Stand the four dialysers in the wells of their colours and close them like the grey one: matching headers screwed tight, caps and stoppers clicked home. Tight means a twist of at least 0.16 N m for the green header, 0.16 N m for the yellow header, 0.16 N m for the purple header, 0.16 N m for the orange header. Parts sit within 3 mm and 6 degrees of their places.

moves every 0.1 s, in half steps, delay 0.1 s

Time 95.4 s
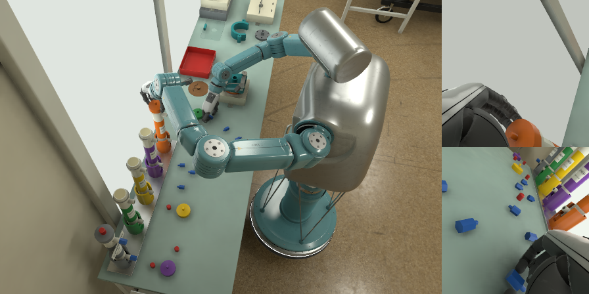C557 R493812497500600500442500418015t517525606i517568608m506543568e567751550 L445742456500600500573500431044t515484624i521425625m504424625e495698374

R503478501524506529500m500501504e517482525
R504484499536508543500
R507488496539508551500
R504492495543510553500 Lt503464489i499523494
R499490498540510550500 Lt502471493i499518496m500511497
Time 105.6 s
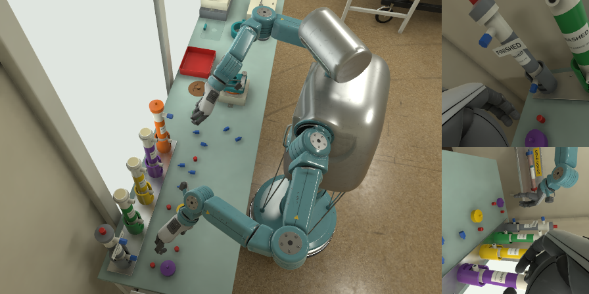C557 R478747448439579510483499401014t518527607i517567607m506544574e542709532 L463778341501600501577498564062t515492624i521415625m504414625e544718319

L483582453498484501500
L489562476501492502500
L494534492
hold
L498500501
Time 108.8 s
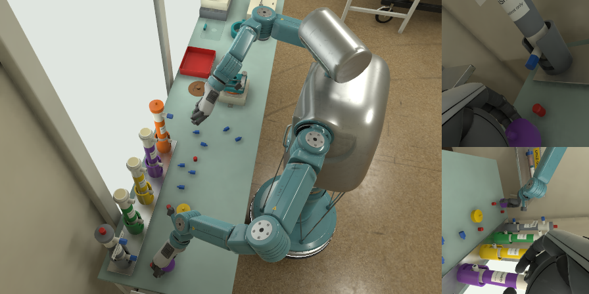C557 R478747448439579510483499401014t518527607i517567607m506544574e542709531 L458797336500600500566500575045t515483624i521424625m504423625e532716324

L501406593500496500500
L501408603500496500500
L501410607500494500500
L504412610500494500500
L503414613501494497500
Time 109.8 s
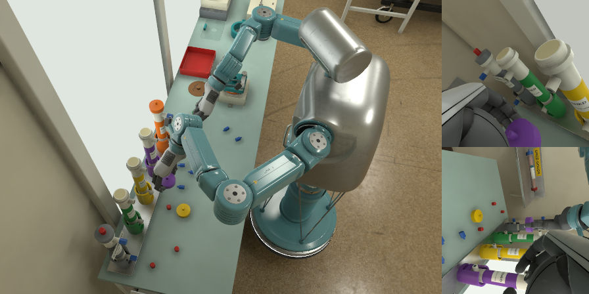C557 R478747448439579510483499401014t518527607i517567607m506544574e542709531 L458752390500600500559500581045t515483624i521424625m504423625e509704344

L489420613500494500500e468402610
L482424610500494500500e485398618
L468432600500496500500e492424615
L452444587501496502500e497450608
L435474557e494478593
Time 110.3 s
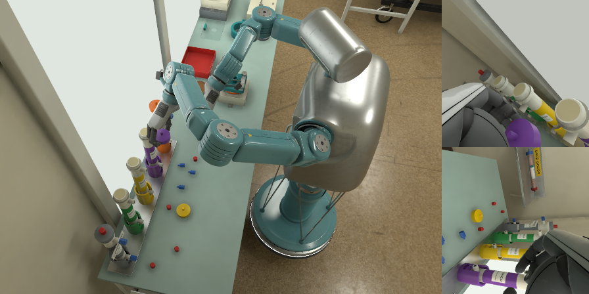C557 R478747448439579510483499401014t518527607i517567607m506544574e542709531 L451731421501600499554500584045t515483624i521424625m504423625e500679380

L423502532501498502500
R500502500 L436532516
L459546508
L481532500
L494512499
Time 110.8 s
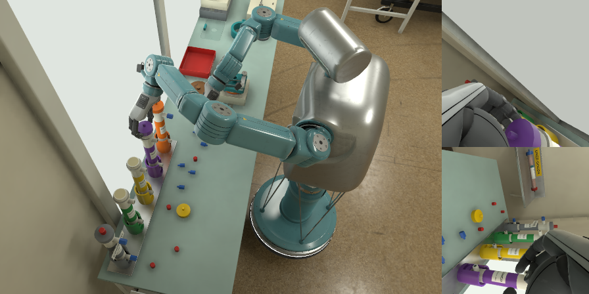C557 R478747448439579510483499401014t518527607i517567607m506544574e542709532 L438737427500600500553500585045t515483624i521424625m504423625e497684391

hold
hold
L502506499500502500500
L502510499
L502516499
L501518502498504501500
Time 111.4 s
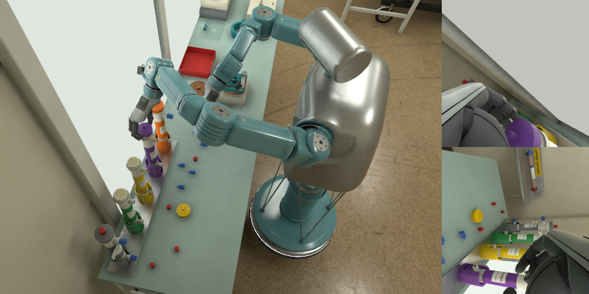C557 R479747448439579510483499401014t518527607i517567607m506544574e542709532 L438738426500600500554500584045t515483624i521424625m504423625e497684391

L501512502498540501500
L502504499500578500500e512486420
L502504496502598499500
L502504499502602499500
L502504499500602500500e520516407
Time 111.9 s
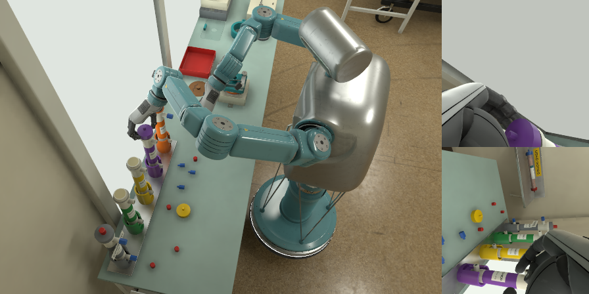C557 R479747448439579510483499401014t518527607i517567607m506544574e542709532 L438740427500600500591500542045t515483624i521424625m504423625e500685372

L502504499500602500500
L503504498500602500500
L502504496500600500500
L499504496502596499500
L498504497502592499500
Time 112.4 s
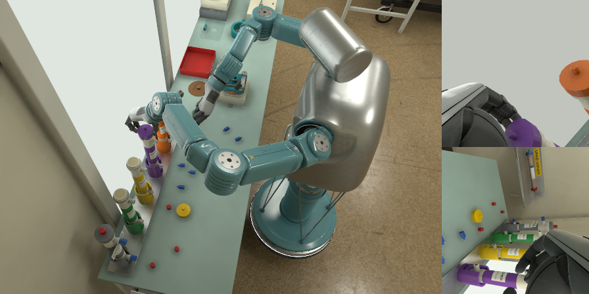C557 R479747448439579510483499401014t518527607i517567607m506544574e542709532 L439740427499600500591500459045t515483624i521424625m504423625e503691357

L498504497500590500500
L498504497500594500500t501477495i500515497e478554522
L499504498502572499500t500489498i500507499m500504499
L499504498t500501500i499500500m500500501
Li500499500m500499500
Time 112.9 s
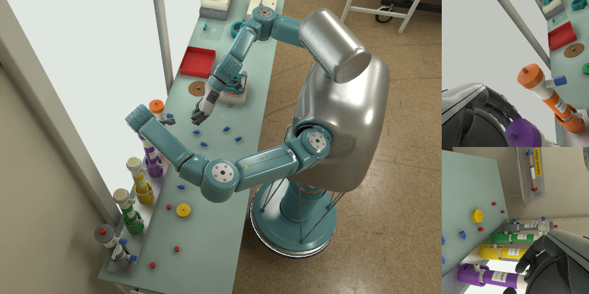C557 R478747448439579510483499401014t518527607i517567607m506544574e542710532 L439740426500600501535501406045t515484624i521424625m504423625e500702358

Lt500501500i500498500m500498500
L499504498500476500500t500501500i500498500m500498500
L498502501500438500500t500503500i500497500m500497500
L500498500500414500500t500504500i500496500m500496500
L501498502500410500500t500503500i500497500m500498500e512466492
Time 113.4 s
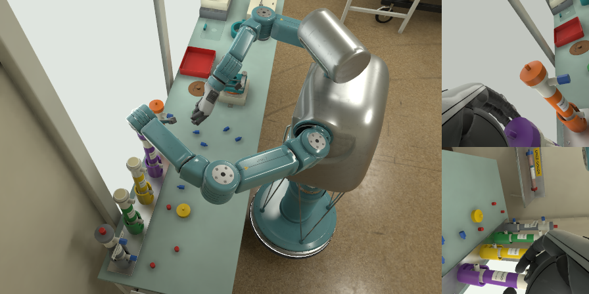C557 R478747448439579510483499401014t518527607i517567607m506544574e542709532 L439741426500600500559500419052t515487624i521420625m503420625e502700354

L498500504500408500500i500499500
L498500504500404500500
L498500501500400500500
L496498501501398502500t500499500m501499500e482468563
L497498499500398500500
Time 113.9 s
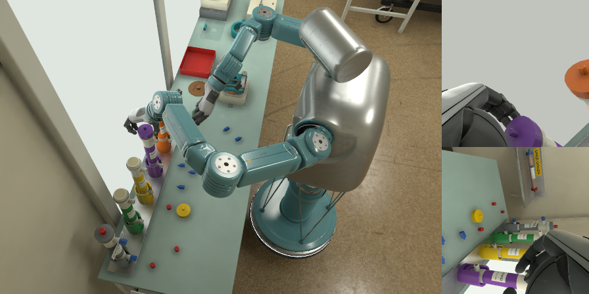C557 R478747448439579510483499401014t518527607i517567607m506544574e542709532 L439741426500600500600500494056t515489624i521418625m503418625e500691363

L498498501500398500500
L498500501500398500500e481488594
L498502501500400500500
L500500500499414498500t500495500i500504500m500504500
L503502501499452498500i500505500m500505500
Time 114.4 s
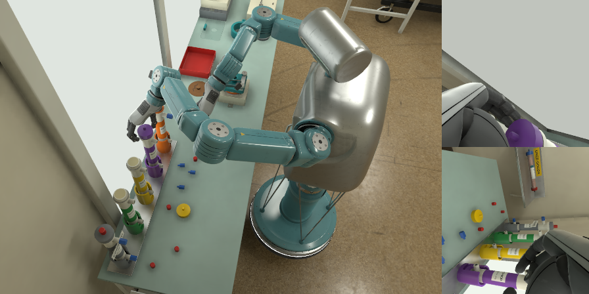C557 R479747448439579510483499401014t518527607i517567607m506544574e542709532 L438741426500600500564500577056t515489624i521418625m504418625e495690387

L500500500498484501500t500495500i500505500m500505500
Lt500496500i500505500m500505500
Lt500501500i500499500m500505500
Lt501494500i500504500m500501500
L500500500500516500500t501483498i500509499m500503499
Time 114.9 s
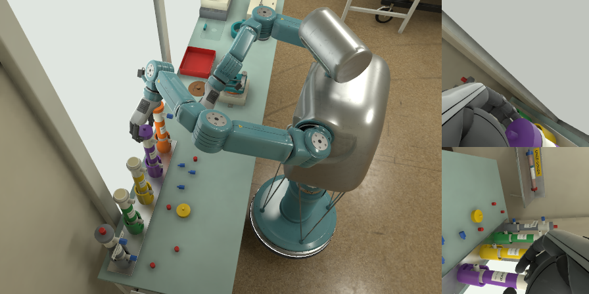C557 R479747448439579510483499401014t518527607i517567607m506544574e542709532 L438741426500600499553501585048t515487624i521422625m504424626e495690389

L500502500502554499500t502474495i499515497m500506498e506490448
L502502499502588499500m500507498
L502502499500600500500t501475495i499517497m500510498
L502502499500600500500e520508407
L503502501500602500500
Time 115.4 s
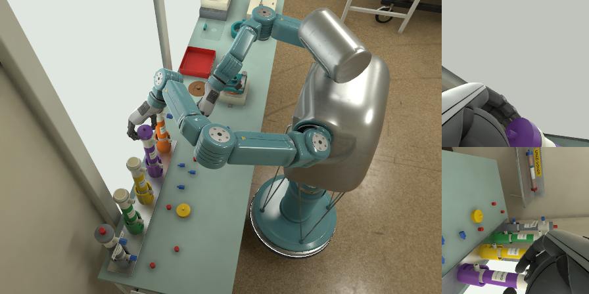C557 R479747448439579510483499401014t518527607i517567607m506544574e542709532 L438741426500600500589500545045t515483624i521424625m504423625e497689374

L502502499502602499500m501509498
L499502498502602499500
L499502498502600499500
L501502497500596500500e505526475
L501502497500594500500
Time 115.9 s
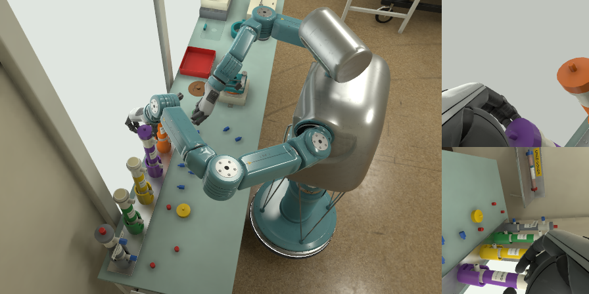C557 R479747448439579510483499401014t518527607i517567607m506544574e542709532 L439741426500600500589500454044t515484625i521424626m504424625e502696356

L499502498502592499500
L499502498502586499500t500480496i500513497m500507498
L499502498500556500500t500492499i500505499m500503499
Lt500501500i500499500m500499500
Lt500501500m500499500
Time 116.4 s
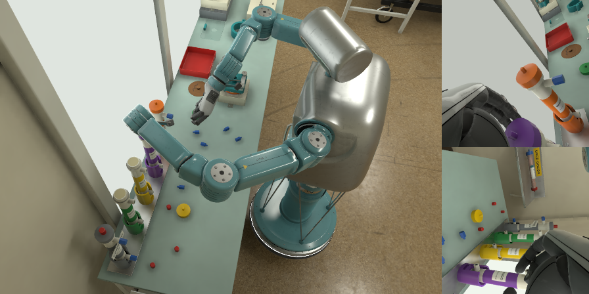C557 R478747448439579510483499401014t518527607i517567607m506544574e542709531 L439741426500600501534501406045t515484625i521424625m504424625e500702359

L500502500500496500500t500501500i500498500m500498500
L498502501500466500500t500502500i500498500m500498500
L500500500499430498500t500505500i500495500m500495500
L500498500500410500500t500504500
L499498503501404502500t500502500
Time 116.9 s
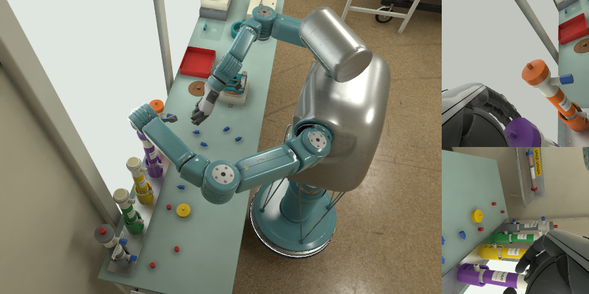C557 R478747448439579510483499401014t518527607i517567607m506544574e542709531 L439741426500600500563499422054t515489625i521419626m504419625e502699355

L499500503500402500500m500499500
L498500501500400500500t500499500
L498500501501400502500
L497498502501400502500e479474567
L497498502500398500500
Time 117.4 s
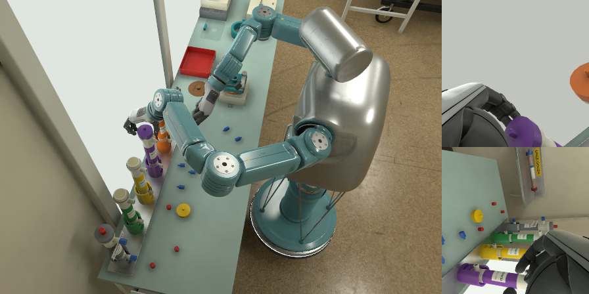C557 R479747448439579510483499401014t518527607i517567607m506544574e542709532 L439741426500600500600500502057t515489625i521417626m504417625e499693365

L497500499500398500500
L500500500500400500500e483490593
L500500500500400500500i500501500m500501500
L500500500499428498500t500495500i500505500m500505500
L501502502499468498500
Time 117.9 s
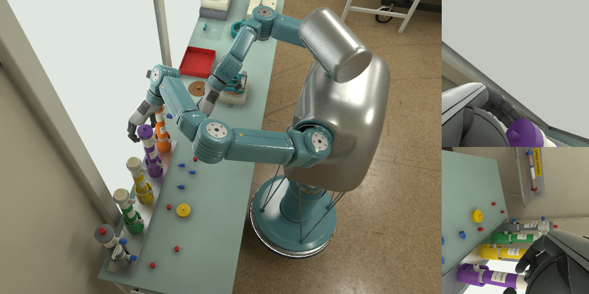C557 R479747448439579510483499401014t518527607i517567607m506544574e542709532 L438741426499600500564500576056t515489625i521417626m504417625e495691384

Li500505500m500505500
Lt500502500i500505500m500505500
L500502500500500500500t500499500i500501500m500501500
Lt500489498i500505499m500502499
Lt501478496i499510498m500504498
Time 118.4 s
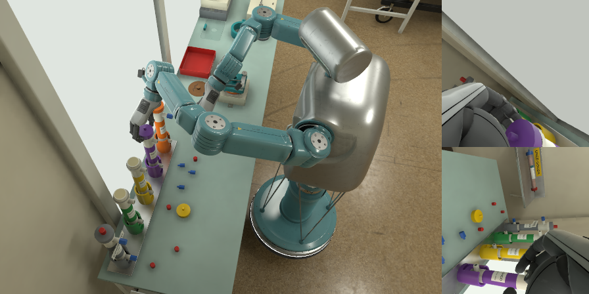C557 R479747448439579510483499401014t518527607i517567607m506544574e542709532 L438741426500600500553500585049t515488625i521424626m504424626e494692389

Lt502475495i499514497m500507498
Li499515497m500508498
Lt502476495i499516497m501510498
L500500500500502500500
L500500500500530500500
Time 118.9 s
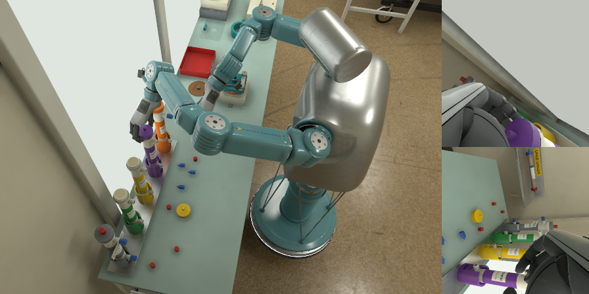C557 R479747448439579510483499401014t518527607i517567607m506544574e542709532 L438741426500600500553500585045t515484624i521424625m504423625e494692389

L500500500500570500500e510490431
L499500498500594500500
L502500499500600500500
L501500502502600499500e522510411
L500500500502602499500
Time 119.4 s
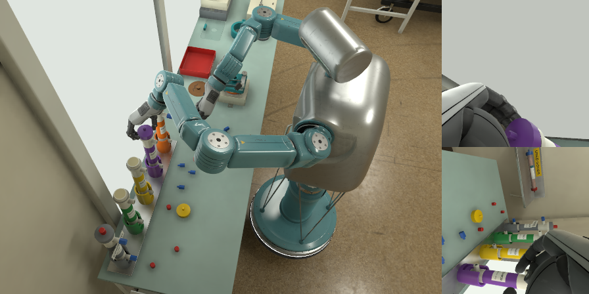C557 R479747448439579510483499401014t518527607i517567607m506544574e542709532 L438741426500600499592500538045t516484624i521424625m504424625e497692372

L500500500500602500500
L502502499500602500500
L502502499502598499500t499475495i500515497m500508498
L499500498502594499500e503522483
L497500499502592499500
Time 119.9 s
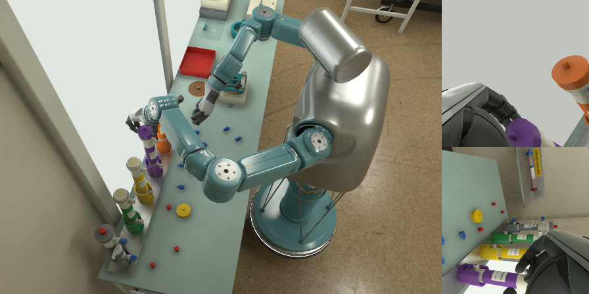C557 R479747448439579510483499401014t518527607i517567607m506544574e542709532 L439741426500600499586500448045t516484624i521424625m504424625e502698355

L499502498502592499500
L500500500502578499500t500485498i500509499m500505499
L500500500501542502500t500498500i500502500m500501500
Lt500501500i500499500m500499500
Lt500501500i500499500m500499500
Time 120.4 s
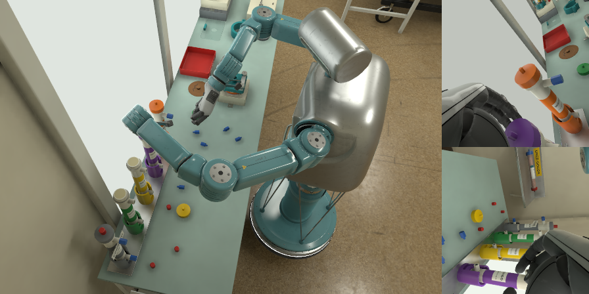C557 R478747448439579510483499401014t518527607i517567607m506544574e542709532 L439741426500600501532501405047t516485625i522424625m504423625e499703359

L500502500499484498500t500501500i500498500m500498500
L498502501499450498500t500502500i500498500m500497500
L499500498500422500500t500504500i500495500m500495500e519472471
L500498500501410502500t500503500i499496500m500497500
L501498502500408500500
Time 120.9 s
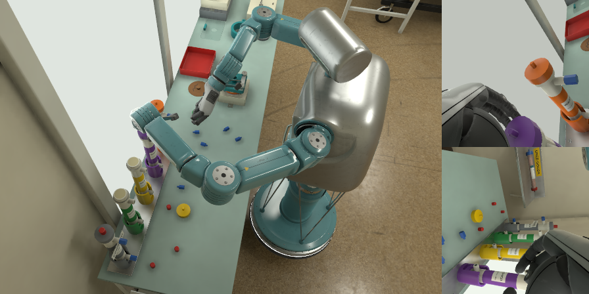C557 R478747448439579510483499401014t518527607i517567607m506544574e542709532 L439741426500600500568500426055t516489625i522419625m504418625e502699354

L499500503500404500500t499500500
L497500502500400500500
L497500502501400502500e483468557
L498498501501400502500m501500500
L497498499500400500500
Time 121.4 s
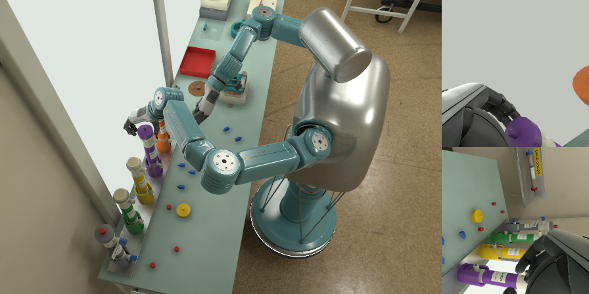C557 R478747448439579510483499401014t518527607i517567607m506544574e542709532 L438741426500600500600500507057t515489625i521417625m504418625e499691366

L498502501500398500500
L500502500500398500500e483492598
L500500500499406498500t500497500i500503500m500503500
L501498502499440498500t500495500i500505500m500505500
L501502502500478500500
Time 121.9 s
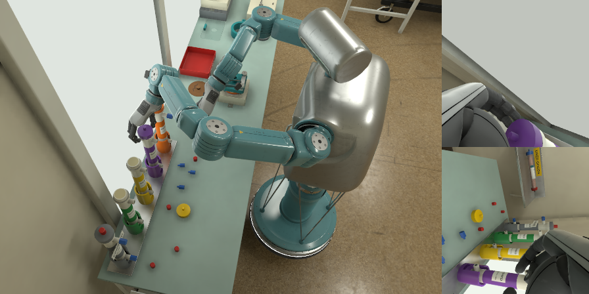C557 R478747448439579510483499401014t518527607i517567607m506544574e542709532 L438741426500600500557500582054t515488625i521419625m504419625e495691388

Lt500496500i500505500m500505500
L500500500500500500500t500501500i500505500m500505500
Lt501500500i500501500m499500500
L500502500500508500500t501490499i500504499m500501499
L500502500500542500500t502479497i500509499m500504499
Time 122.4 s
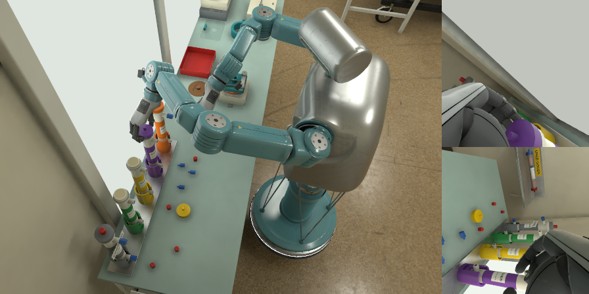C557 R478747448439579510483499401014t518527607i517567607m506544574e542709532 L438741426500600500554500584049t515488625i521424626m504423625e495691388

L500500500500578500500t501475495i500514497m500507498
L502500499500598500500i500515497m500508498e515500406
L502500499502602499500t501476495i499518497m500510498
L503500501502602499500e524510412
L502500499500600500500
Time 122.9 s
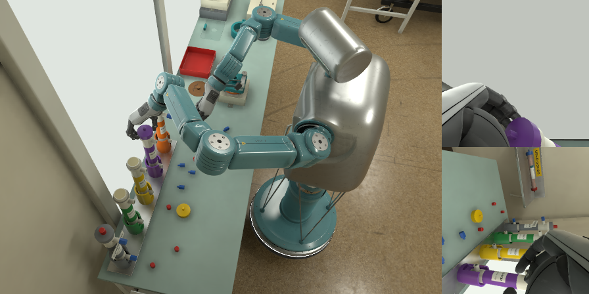C557 R479747448439579510483499401014t518527607i517567607m506544574e542709532 L438741426500600500595500532045t516484624i521424625m504424625e498691370

L502502499500600500500t500476495
L500502500502600499500
L499502498502598499500
L499502498502594499500
L501500497502592499500
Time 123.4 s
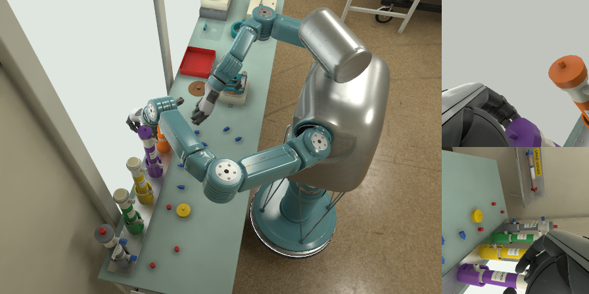C557 R479747448439579510483499401014t518527607i517567607m506544574e542709532 L439741427500600500577500436045t515484624i521424626m503424625e502700355

L499502496500592500500t500477495i500516497m501508498e482520527
L499500498500568500500t500489498i500508499m501504499
L498500501500530500500t500501500i499500500m499500500
Li500499500m500499500
Lt500501500i500498500m500498500
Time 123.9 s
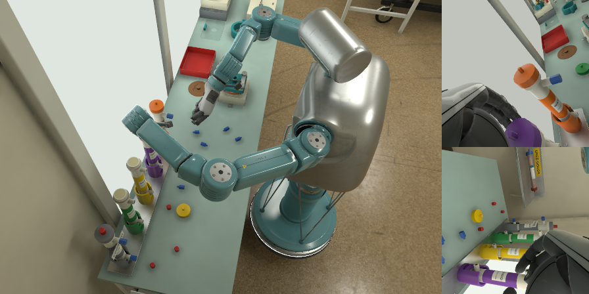C557 R478747448439579510483499401014t518527607i517567607m506544574e542709532 L438741426500600501532501405048t515486624i520423626m503424625e499703359

L500502500498476501500t500501500i500498500m500497500
L500502500497438499500t500503500i500497500m500496500
L502500499500414500500t500504500i500495500m500496500e519470471
L500498500501408502500t500502500i500497500
L499498503502408499500
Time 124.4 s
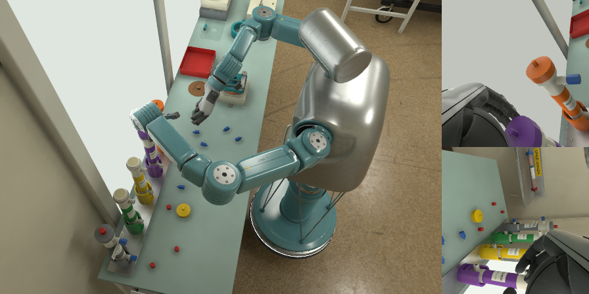C557 R479747448439579510483499401014t518527607i517567607m506544574e542709532 L439742426500600499571500430056t515489625i521418626m504419625e503698355

L498498504502404499500t500499500
L498500501500400500500
L498500501501398502500e480470564
L498500501501398502500
L498500501500400500500
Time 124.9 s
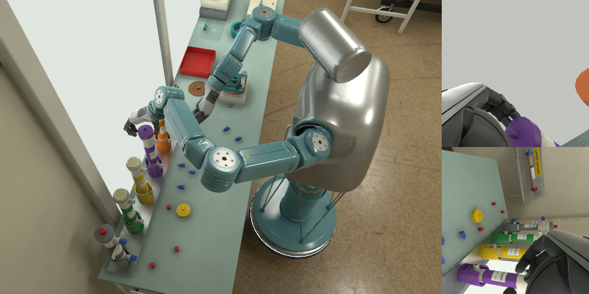C557 R478747448439579510483499401014t518527607i517567607m506544574e542709532 L438742426500600500600500504056t515489625i521418626m504418625e500692363

L497502499499400498500e479490595
L498500501499398498500
L501500502498414501500t500496500i501504500m501505500
L501502502498452501500t500495500
L500502500500484500500i500505500m500505500
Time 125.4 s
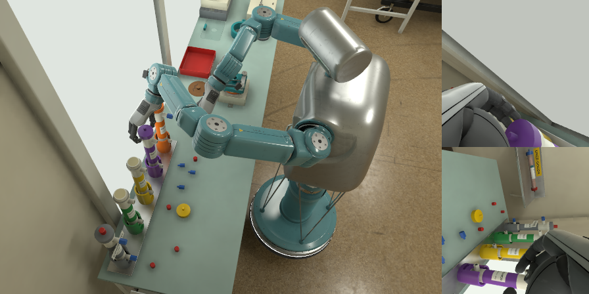C557 R478747448439579510483499401014t518527607i517567607m506544574e542709532 L438741426500600500559500581054t515488625i521418626m504419625e495690387

Lt500501500i500505500m500505500
Lt500501500i500506500m499500500
L500500500t500497500i500502500m500501500
Lt501486498i500505499m500502499
Lt501477496i499511497m501507498
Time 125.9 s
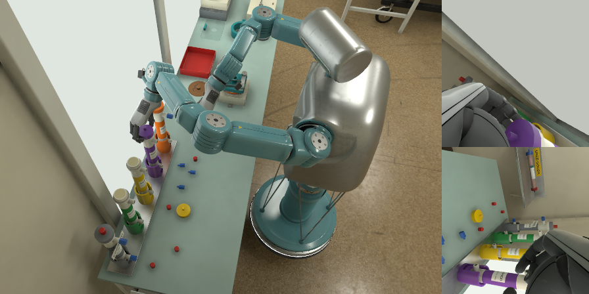C557 R478747448439579510483499401014t518527607i517567607m506544574e542709532 L438742426500600500553500585049t515488625i521425626m504423626e495691389

Lt501475495i499515497m500508498
Li499515497
Lt502476495i499517497m500510498
L500500500500516500500
L500500500500554500500e510486446
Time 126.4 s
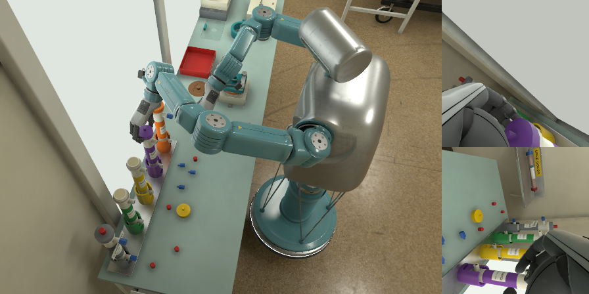C557 R478747448439579510483499401014t518527607i517567607m506544574e542709532 L438742426500600500554500584045t515484624i521425625m504424625e495691388

L500500500500586500500
L502500499500598500500
L501500502502602499500
L501500502502602499500e524516412
L503500501500602500500t500475495
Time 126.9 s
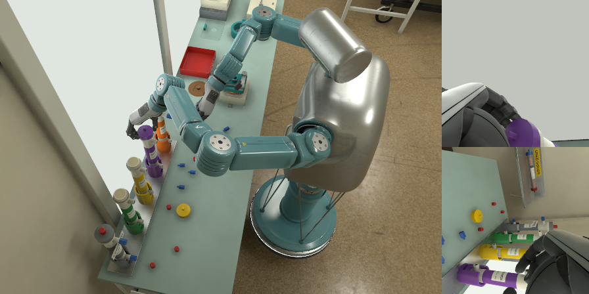C557 R478747448439579510483499401014t518527607i517567607m506544574e542709532 L438742427500600500598500518045t516485624i521425626m503425625e499692365

L502500499500600500500
L502502499502600499500
L499502498502596499500
L499500498502592499500
L499500498500592500500
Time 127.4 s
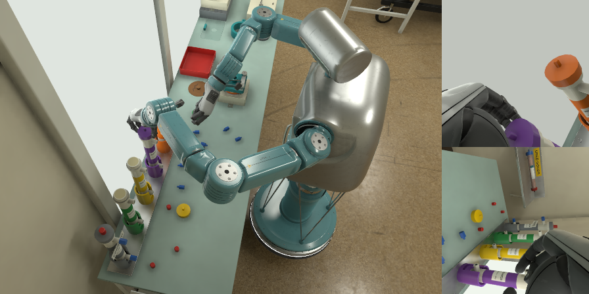C557 R479747448439579510483499401014t518527607i517567607m506544574e542709532 L439742427500600500574500433045t516485624i521425626m503425625e502700355

L499500498500588500500t500480496i500513497m501507498
L500500500500558500500t500492499i500505499m500503499
Lt500501500i500499500m500499500
L502500499500502500500t500501500m500499500
L502500499500494500500t500501500i500498500m500498500
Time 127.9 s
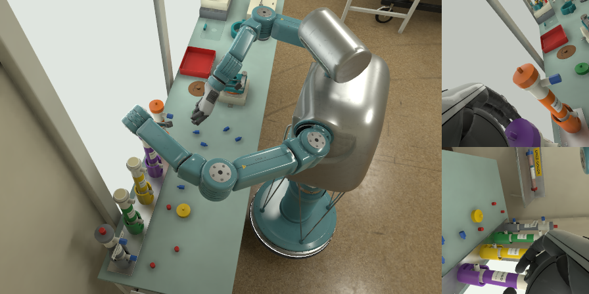C557 R478747448439579510483499401014t518527607i517567607m506544574e542709532 L439742427500600500532500405048t516487624i521424626m503424625e499703359

L499500498500464500500t500502500i500498500m500498500
L497500499498430501500t500504500i500494500m500494500
L500500500500410500500t500503500m500495500
L501500502500406500500t499501500i500497500
L499500503500404500500t499499500
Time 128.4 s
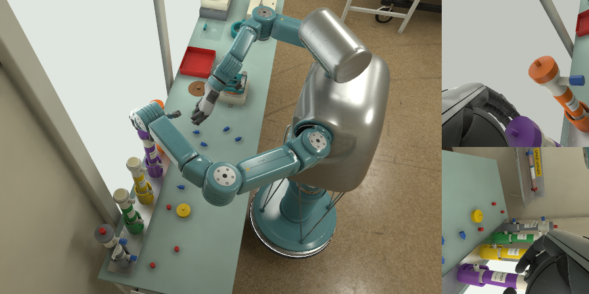C557 R479747448439579510483499401014t518527607i517567607m506544574e542709532 L439742426500600499569500428057t516490624i521418626m503418625e502700355

L497500502500400500500m501500500
L497498499501398502500e484468552
L498498501501398502500
L498500501500400500500
L498502501500400500500e478486589
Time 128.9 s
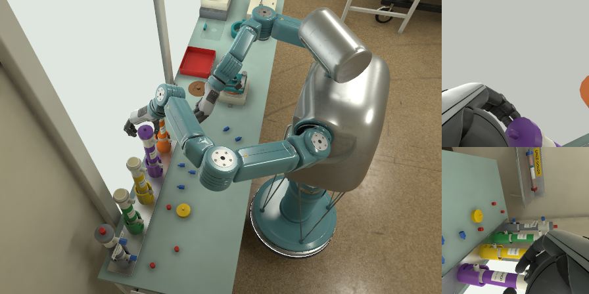C557 R479747448439579510483499401014t518527607i517567607m506544574e542709532 L438742426500600500598500520057t515489624i521418626m504417625e498693369

L498500501500398500500
L500500500500400500500t500499500i500501500m500501500
L500502500500428500500t500495500i500505500m500505500
L500502500499468498500
L502500499499492498500t500495500i500505500m500505500
